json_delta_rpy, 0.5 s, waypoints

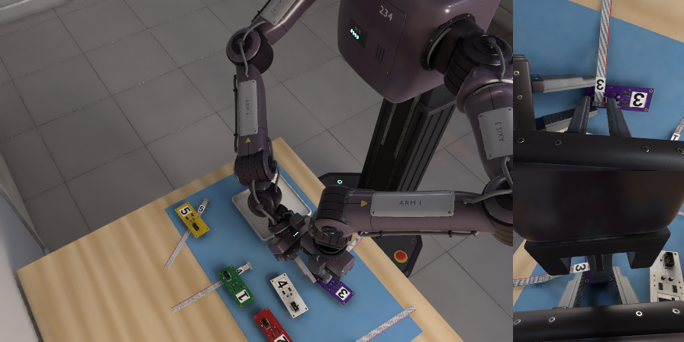R 402 269 19, -23 79 -58, 96 27 0, 39. L 402 285 39, -1 0 -100, -28 96 0, 24. Base. Camera 770 624 1069, -30 -52 -80, -87 49 0

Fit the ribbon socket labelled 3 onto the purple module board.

{"right": {"position": {"x": 0.2, "y": -0.3, "z": -0.1}, "grip": 0.00}, "left": {"position": {"x": 2.5, "y": 0.2, "z": 7.0}, "rotation": {"roll": 0.2, "pitch": 0.5, "yaw": 0.0}}}
